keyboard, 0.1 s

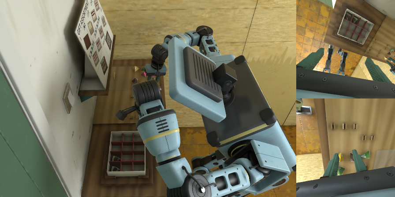R 9 1062 1146, -19 98 -6, -95 -20 -24, 36. L -23 780 610, -4 99 16, -18 -16 97, 110. Camera 1150, -1 72 69, 100 1 0

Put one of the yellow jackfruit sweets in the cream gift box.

R> d5 f7 w12
